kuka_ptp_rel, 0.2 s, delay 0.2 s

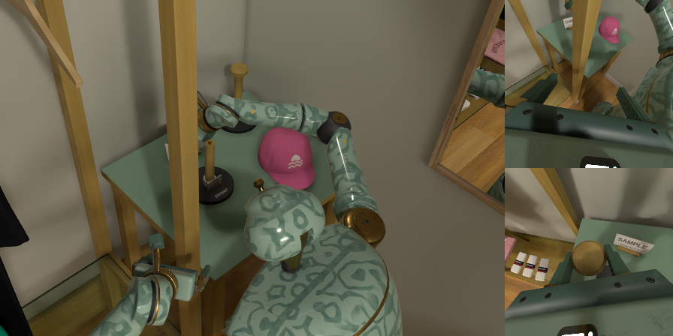R joints 121 46 -88 95 -125 73 15, 708 -203 231, 67 23 -71, 32 -95 0, 56. L joints 109 62 -20 143 -89 100 5, 329 151 352, 40 -68 -61, -86 -50 0, 110. Torso joints 153. Base. Camera -197 598 1349, 43 -55 -72, -75 -66 5

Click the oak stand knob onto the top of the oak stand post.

R: PTP_REL {A1 1.57, A2 3.80, A3 -1.86, A4 6.10, A5 -5.92, A6 4.75, A7 7.35}
R: GRIP(46.2)
L: PTP_REL {A1 -0.06, A2 0.07, A3 0.08, A4 -0.02, A5 0.06, A6 -0.01, A7 -0.07}
